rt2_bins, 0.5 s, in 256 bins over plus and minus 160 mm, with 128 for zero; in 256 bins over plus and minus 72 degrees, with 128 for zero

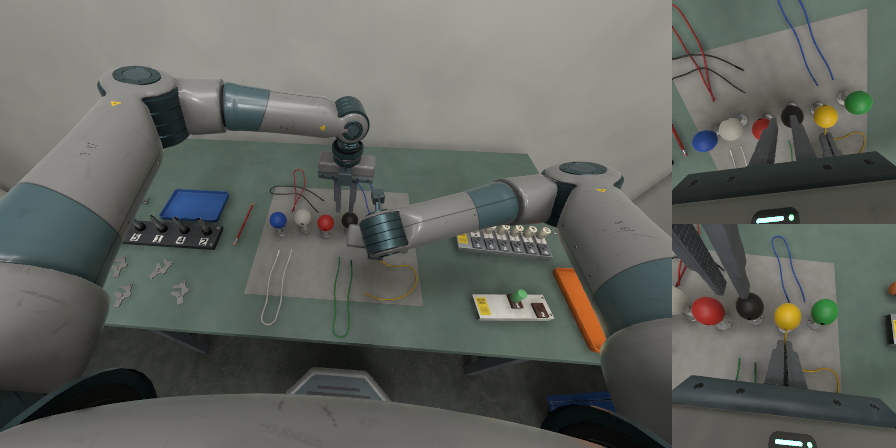R 509 -71 57, 48 -4 -88, -9 -100 0, 3. L 591 12 108, -3 1 -100, -8 -100 0, 24. Base. Camera 130 5 646, 60 4 -80, 7 -100 0

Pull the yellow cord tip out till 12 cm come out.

0 135 127 128 128 127 128 255 139 73 100 128 131 127 207 128 128 128
